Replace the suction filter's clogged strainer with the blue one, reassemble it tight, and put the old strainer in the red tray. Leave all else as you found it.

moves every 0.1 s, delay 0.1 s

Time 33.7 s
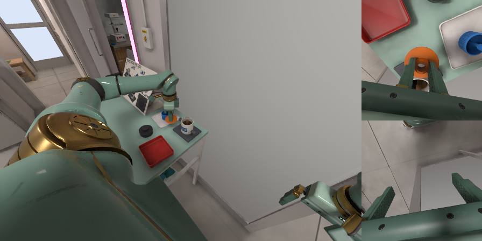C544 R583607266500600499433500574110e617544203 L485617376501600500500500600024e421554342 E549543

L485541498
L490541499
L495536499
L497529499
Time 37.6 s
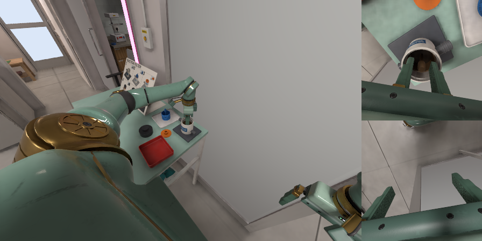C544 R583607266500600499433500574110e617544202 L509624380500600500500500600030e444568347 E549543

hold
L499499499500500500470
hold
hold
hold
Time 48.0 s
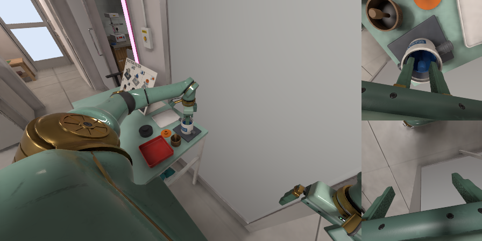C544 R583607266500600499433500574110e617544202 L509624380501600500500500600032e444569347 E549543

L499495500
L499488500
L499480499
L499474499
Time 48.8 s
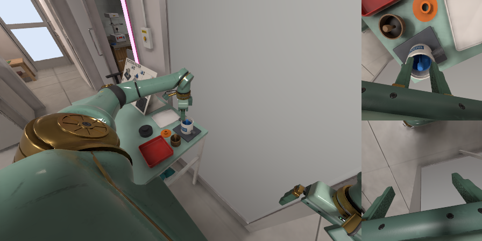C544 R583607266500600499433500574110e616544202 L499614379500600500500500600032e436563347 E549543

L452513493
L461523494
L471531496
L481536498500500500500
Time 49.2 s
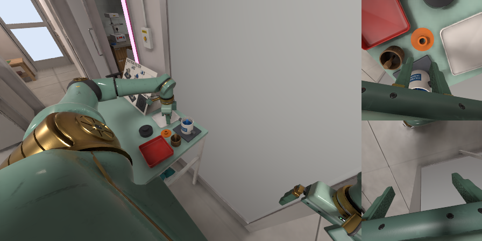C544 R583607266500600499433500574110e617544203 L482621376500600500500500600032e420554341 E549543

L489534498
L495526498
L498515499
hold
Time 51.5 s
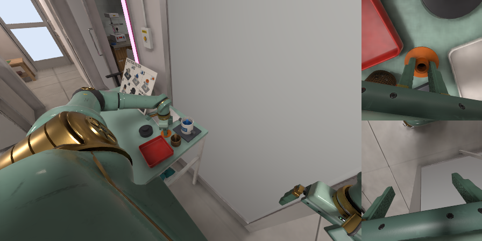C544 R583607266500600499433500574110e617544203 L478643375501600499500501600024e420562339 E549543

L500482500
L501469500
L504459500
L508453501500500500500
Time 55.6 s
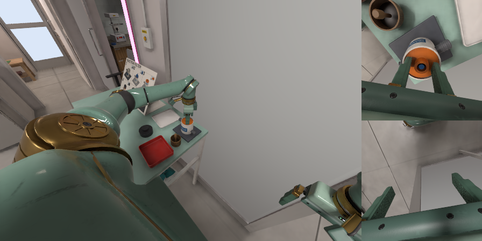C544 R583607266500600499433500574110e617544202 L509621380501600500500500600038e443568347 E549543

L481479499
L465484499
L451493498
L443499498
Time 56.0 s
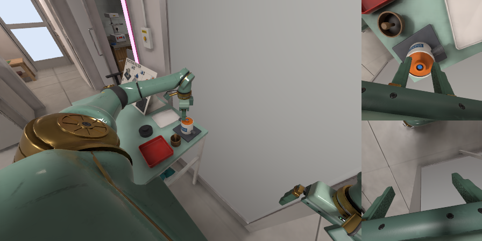C544 R583607266500600499433500574110e616544202 L501614379501600500500500600038e436562347 E549543

L441501498
L441501498500500500500
L441501498
L442503498
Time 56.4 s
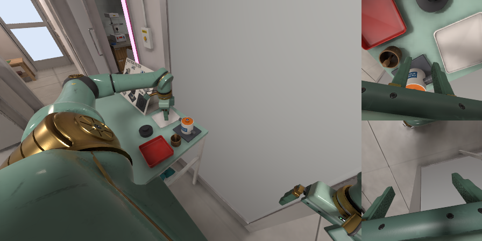C544 R583607266500600499433500574110e617544202 L477614378501600500500500600038e416549340 E549543

L443509498500500500500e482453482
L450518498e489473487
L461528499
L474531499
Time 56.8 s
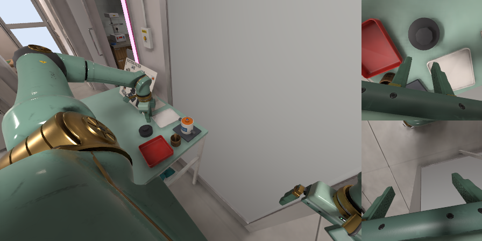C544 R583607266500600499433500574110e617544203 L454619377501600500500500600038e408529333 E549543

L487527499500500501500
L496517500
L499508499
hold
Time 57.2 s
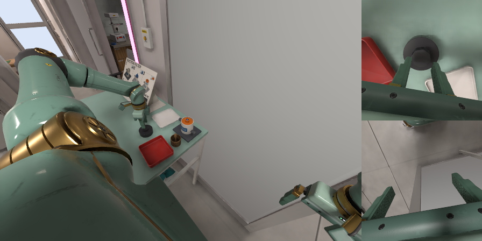C544 R583607266500600499433500574110e617544202 L448630377500600499500501600038e408532333 E549543

hold
hold
L500499500500500500540
L500499500500500500540
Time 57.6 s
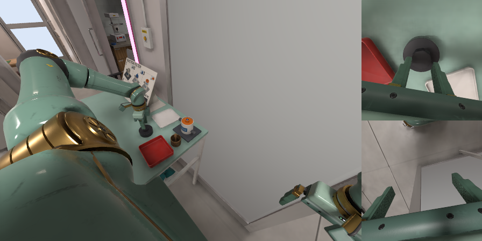C544 R583607266500600499433500574110e617544202 L447630377500600500500500600038e408532334 E549543

L500499500500500500540
L500499500500500500532
hold
hold
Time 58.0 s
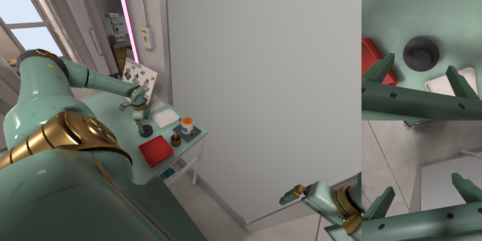C544 R583607266500600499433500574110e617544202 L447630377500600500500500600099e408532334 E549543

L500503499
L499510498
L498518498
L498526499
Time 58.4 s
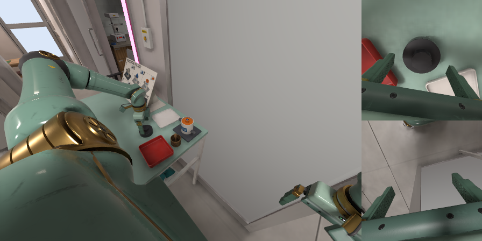C544 R583607266500600499433500574110e617544203 L447633377500600500500500600099e408533334 E549543

L499527499
L500521499
L500512499
L500505499
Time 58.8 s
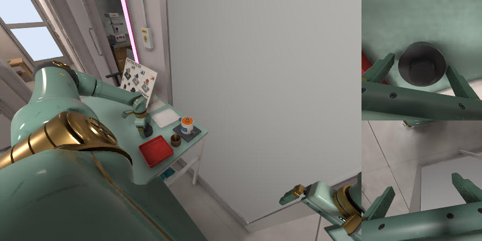C544 R583607266500600499433500574110e617544202 L447643376500600499500501600099e410540336 E549543

hold
hold
L500499500500500500460
L500499500500500500460
L500499500500500500460
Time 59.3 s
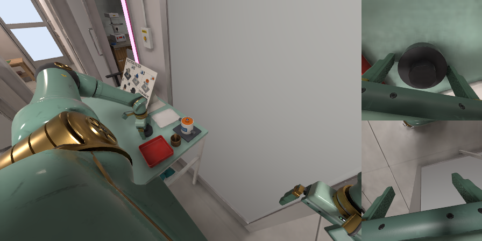C544 R583607266500600499433500574110e617544202 L447644376500600499500501600085e410541336 E549543

L500500500501500500490
L500498500501499500490
L500491500500494500490
L500480500500489500500
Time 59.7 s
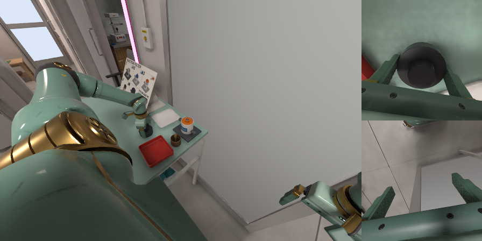C544 R583607266500600499433500574110e617544203 L447643377500600500499500600081e410541336 E549543

L502465500500485499500
L506453500500484499500
L514449500500485500500
L522452500499485500500
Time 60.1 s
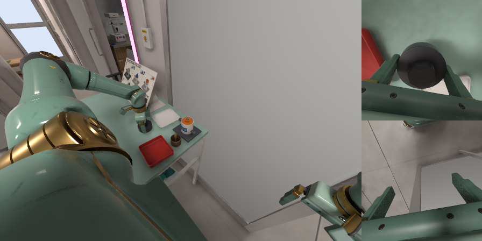C544 R583607266500600499433500574110e617544202 L448630377501600500480500598081e408532334 E549543

L531460501499485500500
L539470501499485499500
L548483501500485499500
L554492502500485500500
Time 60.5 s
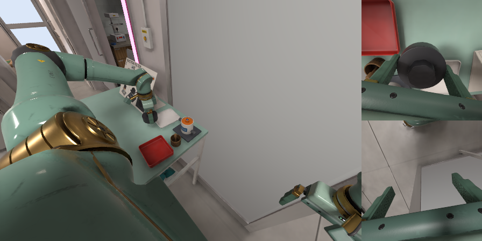C544 R583607266500600499433500574110e617544203 L460613377500600500460500591081e409531334 E549543

L558498502500484500500e530564520
L559501502500484500500e539557519
L560501502500485500500e548546518
L559501502500486500500
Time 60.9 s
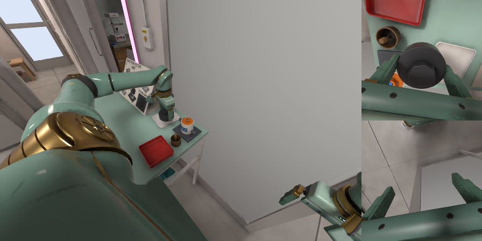C544 R583607266500600499433500574110e617544202 L483612378500600500440500580081e420553342 E549543

L555505501500485500500
L548510501501485500500
L530514500501485500500
L512515499501486499500e513519496
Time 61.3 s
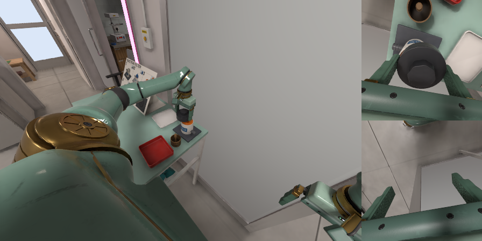C544 R583607266500600499433500574110e617544202 L506613380500600500424500565081e441566347 E549543

L501511499500491499500e503515495
Le501508497
hold
hold
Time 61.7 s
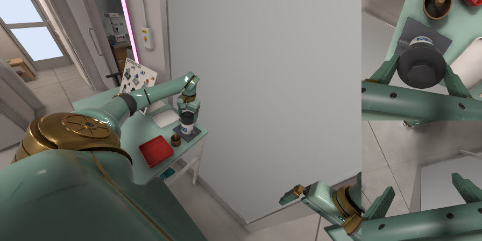C544 R583607266500600499433500574110e617544202 L509618380500600500416501554081e445571346 E549543

L499504500
L499507500
L499509499
L500508499
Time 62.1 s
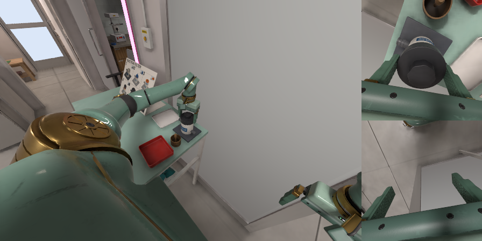C544 R583607266500600499433500574110e617544202 L509619380500600500416501554081e445572346 E549543

hold
hold
hold
L499501500500522500500
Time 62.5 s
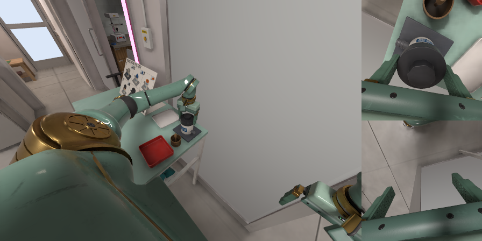C544 R583607266500600499433500574110e617544203 L509621380500600500416500554081e445573345 E549543

L499501500500545500500
L499501500500555500500
L499501501500556500500
L499501501500556500500
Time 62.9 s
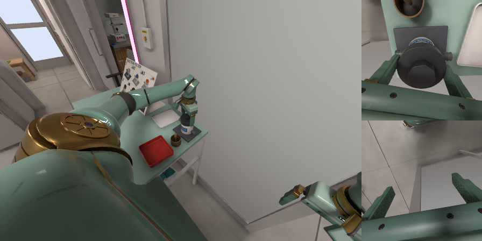C544 R583607266500600499433500574110e617544203 L509621380500600500462500592081e444570347 E549543

L499501501500555500500
L500500501500555500500
L500500500500555500500
L500500500500555500500
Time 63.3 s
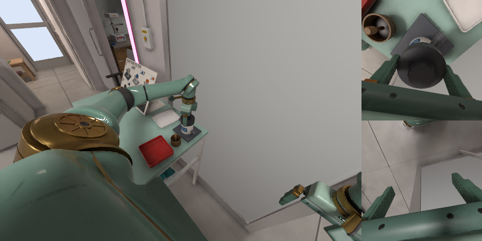C544 R583607266500600499433500574110e617544203 L509621380500600500540500592081e443566348 E549543

L500500500500555500500
L500500500500555500500
L500500500500555501500
L500500500500555501500
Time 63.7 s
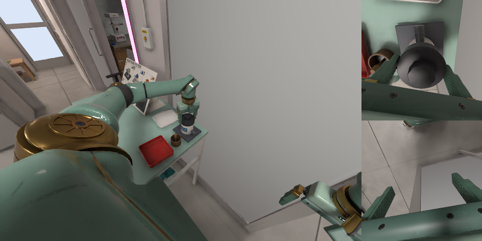C544 R583607266500600499433500574110e617544203 L509621380501600500594499535081e443562349 E549543

L500500500500555501500
L500500500500555501500
L500500500500556501500
L499500500500555501500
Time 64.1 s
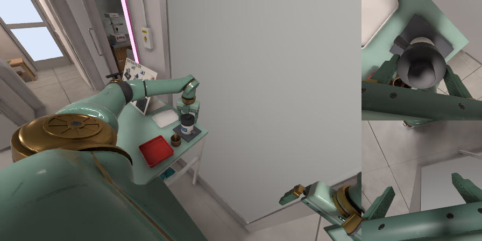C544 R583607266500600499433500574110e617544203 L509622380501600500590499457081e443559350 E549543

L499500500500555501500
L499500500500555501500
L499500500500555501500
L499500500501555501500
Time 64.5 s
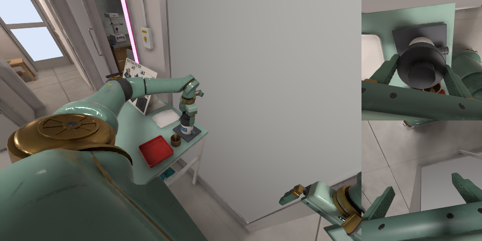C544 R583607266500600499433500574110e617544203 L509622380501600499532499405081e443557350 E549543

L499500500501555500500
L499500500501555500500
L499500500501555500500
L499500500501555500500
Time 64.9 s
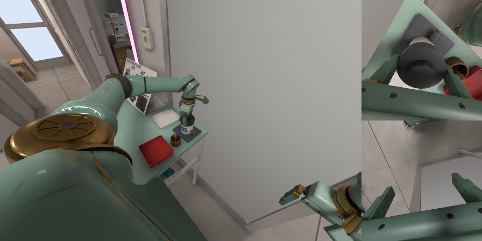C544 R583607266500600499433500574110e617544203 L509622380500600499455500411081e443555351 E549543

L499500500501555500500
L499500500501555500500
L499500500501556500500
L499500500501556500500
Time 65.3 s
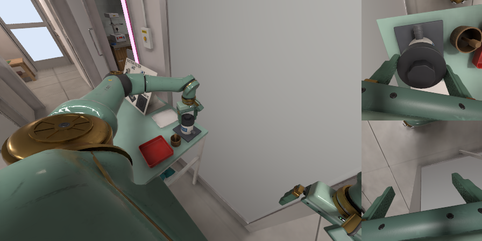C544 R583607266500600499433500574110e617544203 L509622379500600499405500470081e444553351 E549543

L499500500501553500500
L499500500500540500500
L499500500500526500500
L499500500500519500500
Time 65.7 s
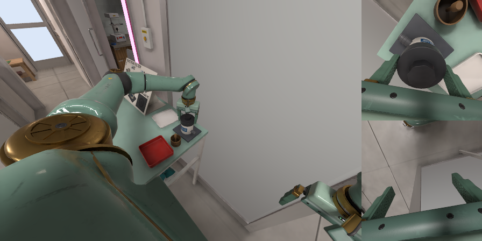C544 R583607266500600499433500574110e617544203 L509622379500600500407500536081e444551351 E549543

L499500500500517500500
L499500500500517500500
L500499499500517500500e503488502
L499499500500512500500e503483502
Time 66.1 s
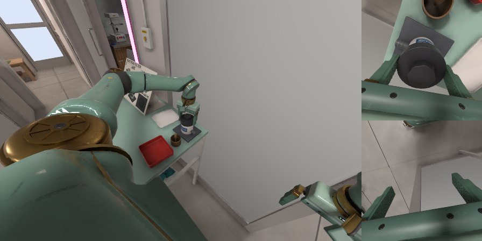C544 R583607266500600499433500574110e617544203 L509622379500600500419500558081e444551351 E549543

hold
hold
hold
L499499500500500500514
L499499500500500500513
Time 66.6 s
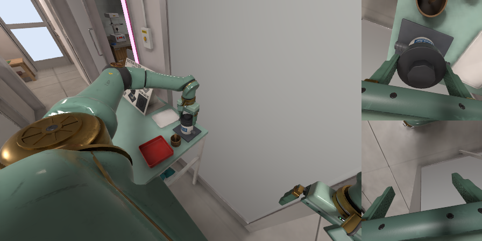C544 R583607266500600499433500574110e617544203 L509622379500600500423500564081e445547352 E549543

hold
hold
L500500499500499500500
L501500500500484500500
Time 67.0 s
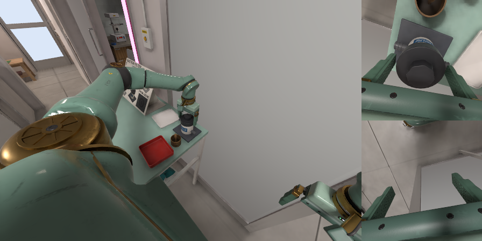C544 R583607266500600499433500574110e617544203 L509622379500600500423500564094e445546352 E549543

L501501500500463500500
L500501500500449500500
L500501500500445499500
L500501500500444499500
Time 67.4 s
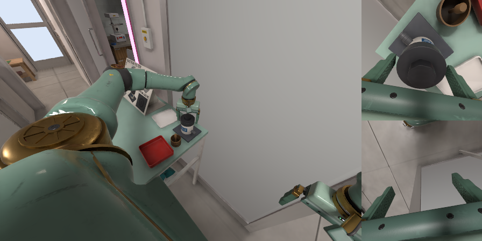C544 R583607266500600499433500574110e617544202 L509623380500600500401500515094e445548352 E549543

L500500500500444500500
L500500499500445500500
L500499499501445500500
L499499500500445500500
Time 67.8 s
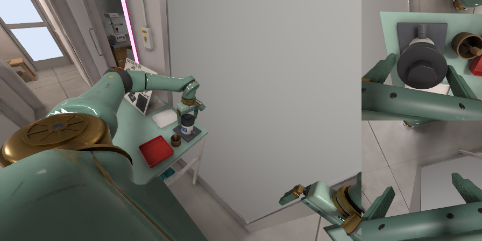C544 R583607266500600499433500574110e617544203 L509623380500600500420500439094e444550352 E549543

L499499500500445500500
L500500500500445500500
L500500499501445500500
L500500499501445499500e499501500
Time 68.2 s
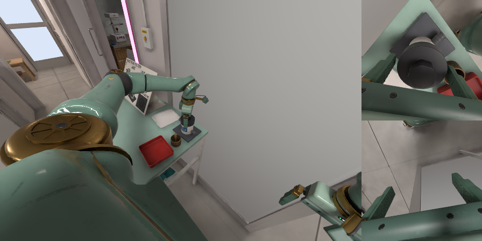C544 R583607266500600499433500574110e617544203 L509623380500600500488500401094e444552351 E549543

L500500500500445499500
L500499500500445499500
L500500499500445500500
L500500500500445500500
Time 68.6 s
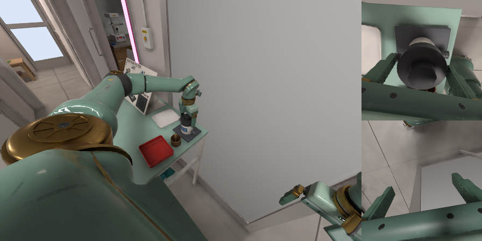C544 R583607266500600499433500574110e617544202 L509623380501600500563500422094e444552351 E549543

L500499500500444500500
L499499500500444500500
L500500499500445500500
L500500499500445500500
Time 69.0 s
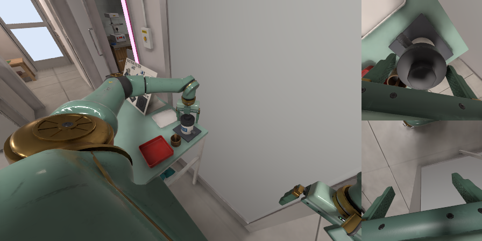C544 R583607266500600499433500574110e617544203 L509623380500600500600500491094e443555351 E549543

L500500500500445500500
L500499500500445500500
L499500499500445500500
L500500499500445500500
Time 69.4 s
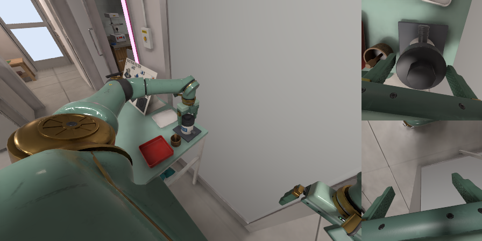C544 R583607266500600499433500574110e617544202 L509623380500600500576500565094e443557350 E549543

L500500499500445500500
L500499500500445500500
L500499500500445500500
L500500500500445500500
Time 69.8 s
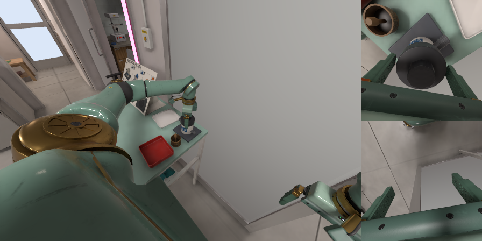C544 R583607266500600499433500574110e617544202 L509623380500600500506500600094e443560350 E549543

L499500500500445500500
L499500500500454500500e500502500
L499500499500467500500
L501499499500476500500e502509498
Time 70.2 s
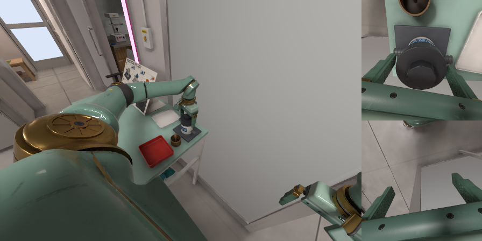C544 R583607266500600499433500574110e617544202 L509623380500600500439501579094e443562349 E549543

L501500499500479500500e504527492
L500500499500479500500e507538487
L498501499500484501500e505529489
hold
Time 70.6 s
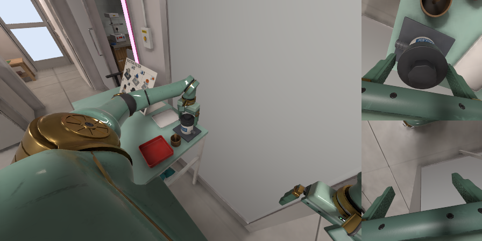C544 R583607266500600499433500574110e617544202 L509622380501600500418501557094e445571346 E549543

hold
hold
L499500500500500500460
L499500500500500500460
L500499500500500500460
